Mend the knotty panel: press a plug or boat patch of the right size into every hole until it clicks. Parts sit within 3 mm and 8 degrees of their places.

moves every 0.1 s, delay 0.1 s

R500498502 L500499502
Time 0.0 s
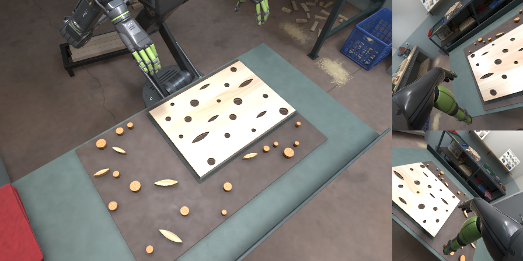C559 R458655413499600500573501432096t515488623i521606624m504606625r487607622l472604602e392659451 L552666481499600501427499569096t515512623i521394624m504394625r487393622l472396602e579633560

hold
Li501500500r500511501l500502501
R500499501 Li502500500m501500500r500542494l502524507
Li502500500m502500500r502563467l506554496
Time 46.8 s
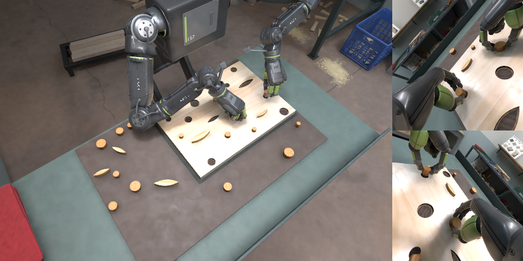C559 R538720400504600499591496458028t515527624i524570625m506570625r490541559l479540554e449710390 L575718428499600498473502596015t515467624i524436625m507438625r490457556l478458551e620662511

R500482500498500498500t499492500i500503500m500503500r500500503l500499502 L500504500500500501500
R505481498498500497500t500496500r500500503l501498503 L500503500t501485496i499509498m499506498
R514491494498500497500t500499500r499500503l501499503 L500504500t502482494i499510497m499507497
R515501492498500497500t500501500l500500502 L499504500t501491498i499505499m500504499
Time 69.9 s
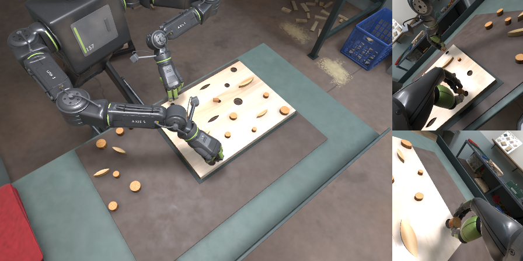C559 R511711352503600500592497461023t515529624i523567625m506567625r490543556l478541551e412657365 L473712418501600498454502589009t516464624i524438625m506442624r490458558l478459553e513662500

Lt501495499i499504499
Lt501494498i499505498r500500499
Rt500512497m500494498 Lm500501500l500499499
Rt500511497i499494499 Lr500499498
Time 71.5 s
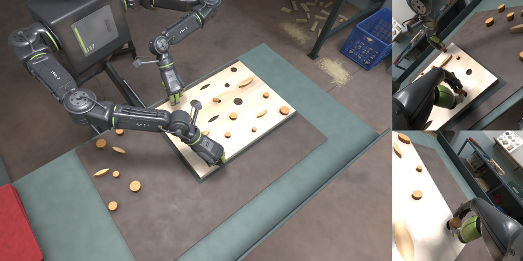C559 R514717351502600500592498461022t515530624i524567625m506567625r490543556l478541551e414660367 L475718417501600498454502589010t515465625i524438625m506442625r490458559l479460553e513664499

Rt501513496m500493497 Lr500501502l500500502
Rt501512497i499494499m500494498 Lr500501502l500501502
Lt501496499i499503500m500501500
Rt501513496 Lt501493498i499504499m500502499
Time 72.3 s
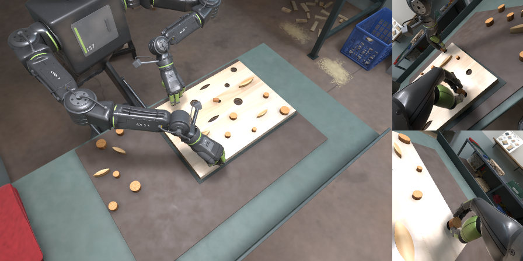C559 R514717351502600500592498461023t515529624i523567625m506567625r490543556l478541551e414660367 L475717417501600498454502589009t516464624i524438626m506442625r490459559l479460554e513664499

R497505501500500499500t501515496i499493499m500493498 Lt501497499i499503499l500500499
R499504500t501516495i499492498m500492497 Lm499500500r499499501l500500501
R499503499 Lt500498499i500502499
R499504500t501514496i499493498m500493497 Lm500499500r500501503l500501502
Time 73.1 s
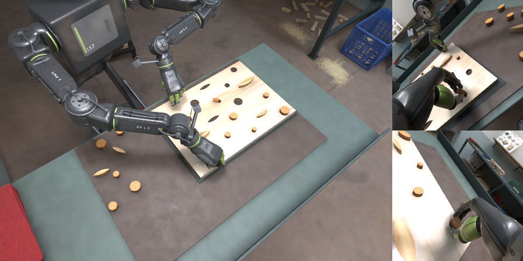C559 R514720351503600500592497461025t515528624i523569625m506569625r490543556l478541551e414662368 L475718417501600498454502589008t516463624i524438625m506443625r490458560l478460554e513664500

R499494500t500494500i500506500m500505500r500499501l500499501 L499504502t501491498i499506498m500502499r500499497l501499498
R500484500499500498500t500492500m500504500r500499502 L500504501t501493498r500499497l500499498
R504479498498500496500t500495500i500501500r500498506l501498505 L501504500t501494498i499504499m500501500
R512488494498500496500r500499504l501499504 L500504500t501496499m501500500
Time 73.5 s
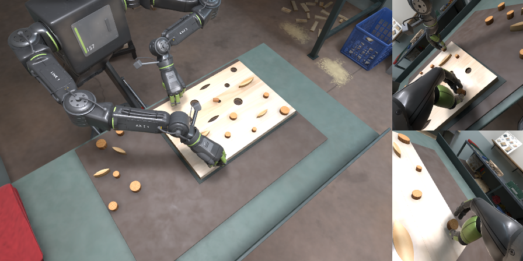C559 R515715350506600499592494461037t515521624i524574625m506573625r490542559l478540553e414660367 L475720417501600498454502589009t516464624i524438625m506443625r490457557l478459552e513666500

R515499493498500496500r500499507 L499504501t500498499i499502499m500500499r500500501
R509508497l500500502 Lt500499500i500501500m500501500r500500501
R502512499r500499503 L499500500t500501500i500498500m499499500l500500501
R498513500r500500501l500500502 Lt500503500i500496500m500496500
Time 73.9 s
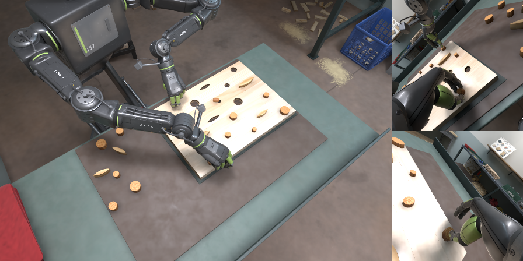C559 R520716348510600497591490461038t515520624i524573625m506573625r490540565l478539557e418662372 L475721418501600498454502589011t516465624i524437626m506442625r490457558l478459552e513667501

R498517501t500501501r500500501 L499495499t500507500i500494500m500493500r500501501
R498516499l501500502 L500486498498500499500i500496500m500493500r500500503l500500502
R498511498 L502482495496500498500i500501500r499499504l501502505
R498501498 L505491489496500498500t499502500r499500504l500501503
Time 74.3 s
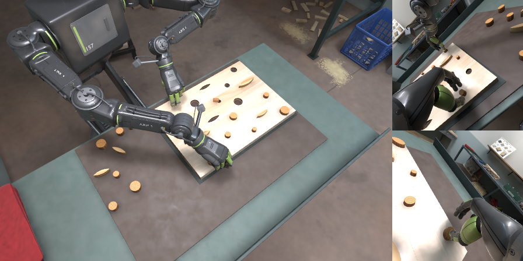C559 R519717349509600497592491461036t514522624i524573625m506573625r490540566l479539559e419663372 L475716417502600494454506589023t516472624i524432625m506435625r490457561l478459555e513665501

R496493498e492492491 L506501486497500498500
R486490498500503499500t501498501 L503508492m500500501r500500502l500500502e499503496
R472491499500505500500t500502500 L498510499r500500502e500503500
R458494497500506500500t501511498i500496499m500496499r500500498l500500499 L497514501
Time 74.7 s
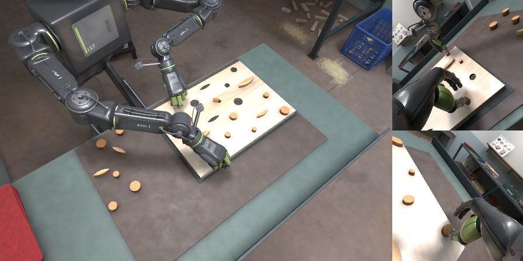C559 R514714348508600497590491457037t515521625i524573625m506573625r490540566l479539559e411658364 L478717413504600491455510589023t515472624i524434625m506434626r490458564l478460558e513665499

R451498496501506500500t500504499i500499500m500499500r500500499l500500501 L498517500r500501501l501500501
R450499494501506501500t500510498i500496500m500496499r500500498l500500499 L499516500t501502501
R451500494501507502500t499496501i500500501m500500501r500500501l500500501 L500516501l501501501
R451500494501507502500 L502516502t504503502r500501501
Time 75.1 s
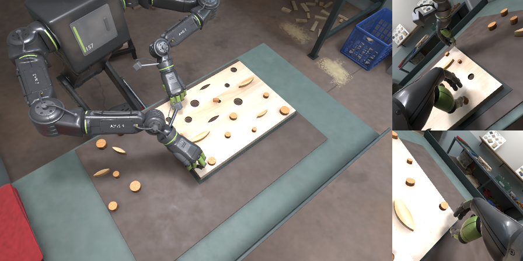C559 R491713346508600496585491448025t515530623i524569625m506570625r490540565l479539559e392655352 L476718413504600491455510589021t512470623i524434625m506434626r490459565l479460559e512666499

R459500495501505502500i500501500 Lt504504503
R478500497501503501500t500497500 L502516502t504505503
L502516502
Lt505506502
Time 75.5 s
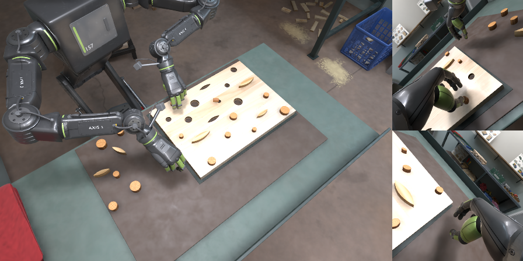C559 R480713345507600496582492444032t515523624i524570625m506571626r490540566l479539560e382655349 L477718413504600491455509589021t514470624i524434625m506434626r490459566l479461559e513666499

hold
Lt504507502
hold
R501501498
R502501497 Lt504507502
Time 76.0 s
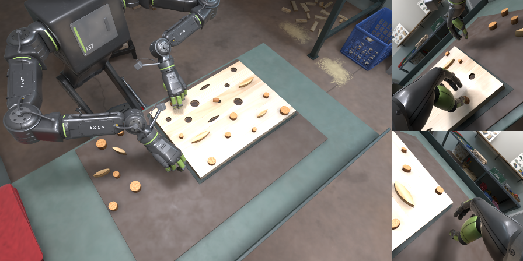C559 R480713345507600496582492444032t515523624i524570625m506571626r490540566l479539560e382655349 L477718413504600491455509589021t515471624i524434625m506434626r490459566l479461559e513666500

Lt504508502
hold
hold
R479500498500503501500e483495495 L499505501t503508502
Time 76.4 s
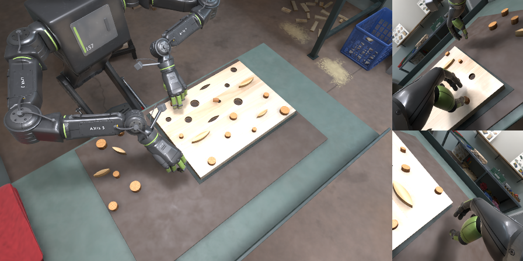C559 R480713345506600496582493444032t515523624i524570625m506571626r490540566l479539560e382655349 L477718413503600492455509589022t516471624i524434625m506434626r490459566l479461559e513666500

R458500496500506501500e465494491 L499495501501500499500t503509502
R449499494501507500500e456496491 L502491501502502496500
R447499496501507501500 L507491503504505492500t500501500
R447499497501507501500 L515494505505507488500t498495499
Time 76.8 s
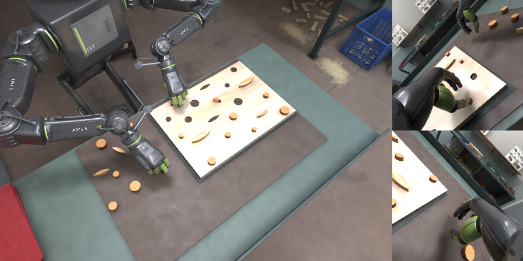C559 R461714342505600496577494436032t515523624i524570625m506571626r490540566l479539560e365653346 L480715413509600496458508591030t518479626i524434625m506434626r490459566l479461559e513663499

R449499497501506501500 L521497505506507487500t497494499
R450500496501506501500 L524497505507507486500t498495499
R452501495500507502500 L525498506507508486500
R458501496500507502500 L524497505506508486500
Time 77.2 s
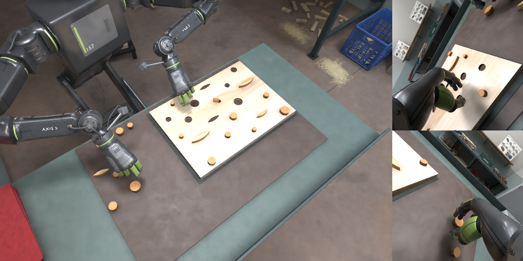C559 R439714341504600496570494429032t515523624i524570625m506571626r490540566l479539560e344654347 L491714415529596503471506596024t515473625i524434625m506434626r490459566l479461559e514658501

R467501498501507501500 L524497506505508486500
R477504499501507501500 L524497506505508486500e501491508
R485508500501506501500e493500502 L524498507505507485500e501490507
R492511500501505501500 L524497506504507485500
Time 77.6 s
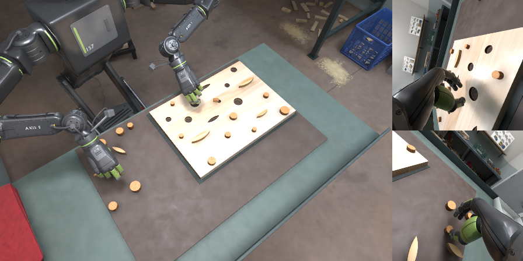C559 R427716340502600497562496422032t515523624i524570625m506571626r490540566l479539560e336654349 L502713418550586505484503599023t515472625i524434625m506434626r490459566l479461559e514655504

R498510501 L523497506503508485500
R499507502500501500500 L524498507503508485500
L523498507503508485500
L520497507502508485500
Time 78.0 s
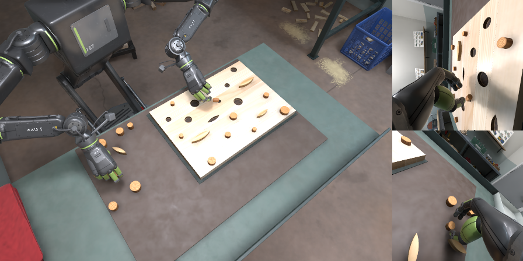C559 R427719340502600498560497420032t515523624i524570625m506571626r490540566l479539560e336655349 L514712420569572502497501600023t515472625i524434625m506434626r490459566l479461559e514654509

L515497505501508485500
L510498504501506489500
L506499503500504493500
L503499502500502496500
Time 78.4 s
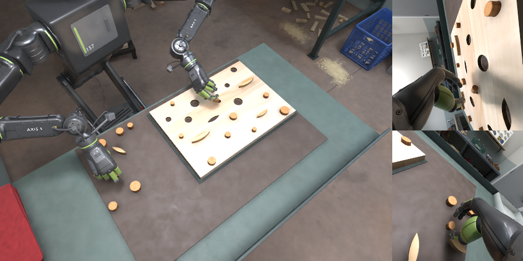C559 R427719340502600497560497420032t515523624i524570625m506571626r490540566l479539560e336655349 L520711421581559495507499600023t515472625i524434625m506434626r490459566l479461559e513655513

hold
hold
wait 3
R499498502 L500499501
hold
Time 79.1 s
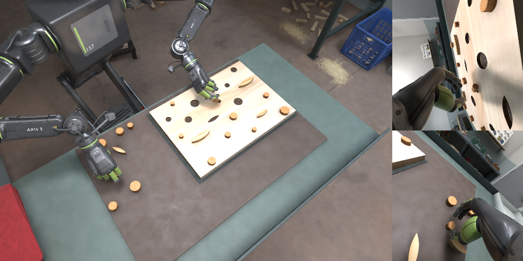C559 R427719340502600497560497420032t515523624i524570625m506571626r490540566l479539560e336655349 L520711421581558495507499600023t515472625i524434625m506434626r490459566l479461559e513655513

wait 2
Lt500501500i500499500
Lt499507501i499491502m500507495
Lt499520502i497477503m499518480
Lt500532500i494469500m499519465
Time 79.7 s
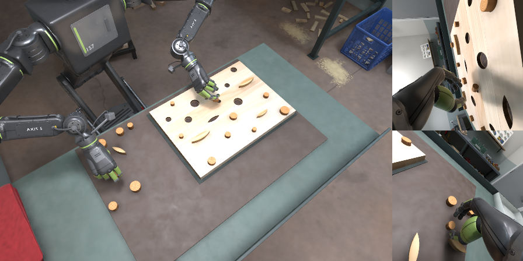C559 R426719340502600497560497420032t515523624i524570625m506571626r490540566l479539560e336655349 L520711421581558495507499600033t514481626i523422628m506444617r490459566l479461559e513655513

Lt501531497i495472496m500513460
Li495484495m501504475
Lm501501490
Li498497499m501500495
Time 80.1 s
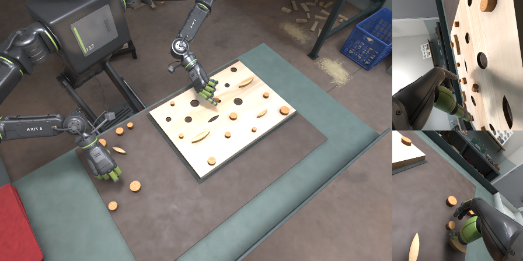C559 R426719340502600497560497420032t515523624i524570625m506571626r490540566l479539560e336655349 L520711421581558495507499600068t515510624i517397625m506456579r490459566l479461559e513655513

Lm500500496
L500500501t499492501i499510500
L500501502499499500500t499489501
L500504502t500486500i500513500
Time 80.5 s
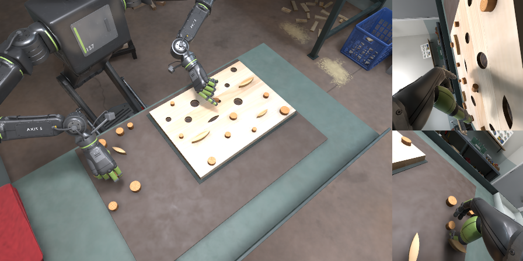C559 R426719340502600497560497420032t515523624i524570625m506571626r490540566l479539560e336655349 L520711421581559495507499600062t515507624i515404625m506457575r490459566l479461559e513655513

L500509501t500488500i500512500
L500512500t500487500i500513500
L500509501t500486500i500513500
L499505501t500488500i500512500
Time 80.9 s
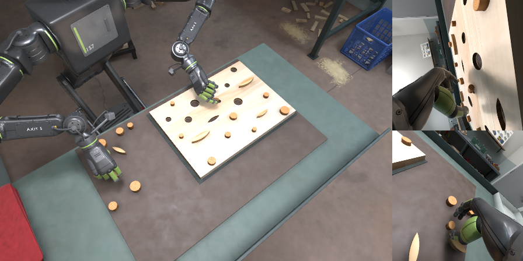C559 R426719340502600497560497420032t515523624i524570625m506571626r490540566l479539560e336655349 L520715421581559495506500600037t515490624i515420625m506457575r490459566l479461559e513658512

Lt500490500i500505500
Lt500492500i500505500
Lt501496499i501507499m500500499
Lt501500500i500502500m500499500
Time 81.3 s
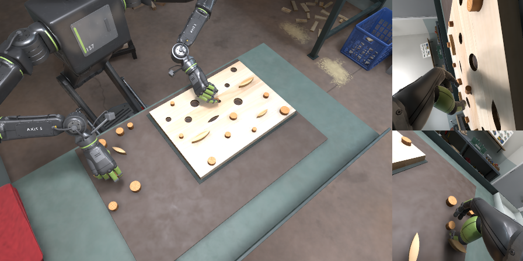C559 R426719340502600497560497420032t515523624i524570625m506571626r490540566l479539560e336655349 L520716421581558495506500600018t515477624i516430625m506457574r490459566l479461559e513658512

Lt501492498i501508498m500500499
Lt499500501i499499501m500500501
Lt500493499i500507499m500500499r500500499
L500499501t499503501i499496501m500500501r500501500
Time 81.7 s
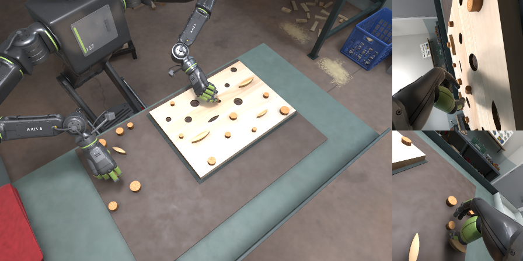C559 R426719340502600497560497420032t515523624i524570625m506571626r490540566l479539560e336655349 L520716421581559495506500600015t515474624i516433625m506457574r490459566l479461559e513658512

hold
Lm500500501r500500501
hold
hold
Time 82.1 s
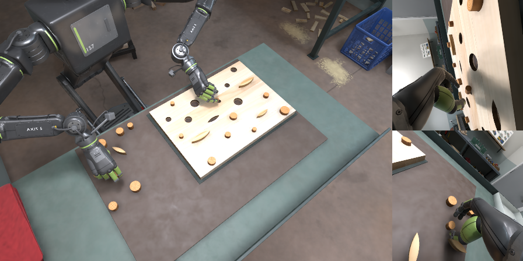C559 R426719340502600497560497420032t515523624i524570625m506571626r490540566l479539560e336655349 L520716421581559495506500600018t515476624i515430625m506457575r490460566l479461559e513658512

L500502501500501500500
L500506501500502500500e500500500
L500508502500502500500
L499507501500502500500
L499508501500502500500
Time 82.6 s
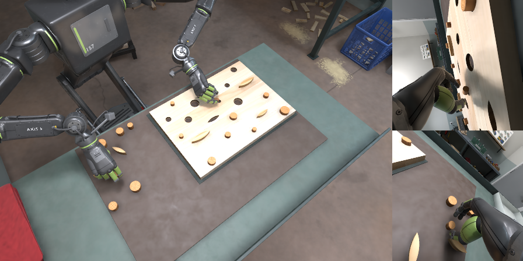C559 R426719340502600497560497420032t515523624i524570625m506571626r490540566l479539560e336655349 L520719421581559493509500600018t515476624i515430626m506457575r490460566l479461559e513659513

L500507501500502500500
L500505501500502500500
L499503501
hold
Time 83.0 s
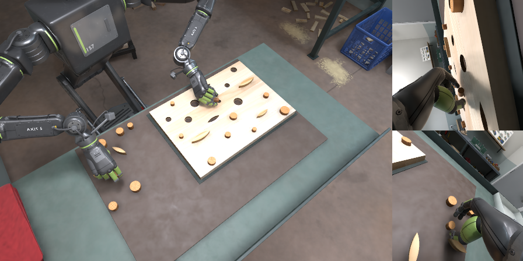C559 R426719340502600497560497420032t515523624i524570625m506571626r490540566l479539560e336655349 L520722421580559491511499599018t515476624i515430626m506457575r490460566l479461559e513661513

hold
Lt500494500i500505500
hold
Lt500495500i500506500
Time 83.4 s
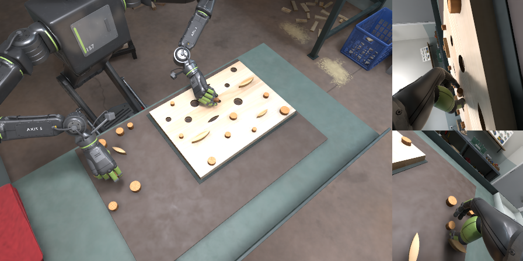C559 R426719340502600497560497420032t515523624i524570625m506571626r490540566l479539560e336655349 L520722421580559491511499599012t515472624i515434626m506457575r490460566l479461559e513661513

Lt500495500i500506500
Lt500499500i500502500
Lt501489497i502511497m500500498r500500498l500500499
L500498501t502482494i503518493m500500497r500500497l500500497
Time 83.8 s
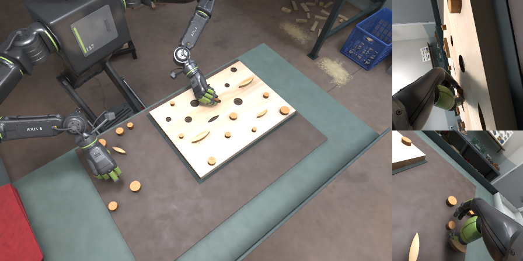C559 R426719340502600497560497420032t515523624i524570625m506571626r490540566l479539560e336655349 L520722421581559491511499599004t515467624i516440625m506457573r490460565l479461559e513661513

L500495501t502481494i503519493m500500497r500500497l501500497
L500491501t502481494m500500497r500500497
L500488501t502481493i503518493m500500497r500500497l501499498
L499485501t502483494i503517494m500500497r500500497l500500498
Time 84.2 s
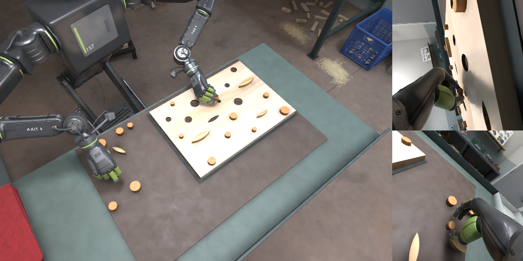C559 R426719340502600497560497420032t515523624i524570625m506571626r490540566l479539560e336655349 L520719421581559491511500599003t515466624i516440625m506456570r490460562l479461556e513659514

L499484501t502486495i502514495m500500497r500500497l500500498
L499485501500500501500t502488496i502513495m500500497r500499497l500500498
L500490502501500508500t501490497i501511496m500500497r500499497l500499498e500486505
L500495502502500515500i501510497m500500497l500499498
